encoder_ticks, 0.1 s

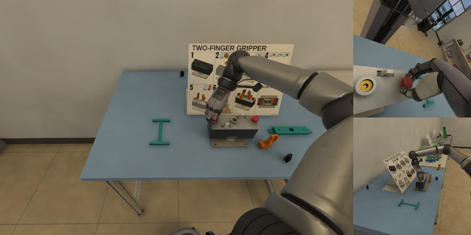R joints 135 63 38 86 -35 -91 -107, 423 -285 113, 1 -1 -100, -46 89 -1, 19, tips 12 23 104, 20 54 106, 6 54 106, -9 34 53. Torso joints 719. Base. Head -20 49. Camera 125 -29 539, 62 -23 -75, -34 -94 0
3580,2762,2480,3025,1647,1009,829,19,12,23,104,20,54,106,6,54,106,-9,34,53,719,0,0,2048,1820,2602

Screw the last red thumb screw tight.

3730,2935,2425,3168,1534,1198,1244,4,14,33,102,19,50,104,6,48,103,-9,34,51,719,0,0,2048,1820,2602
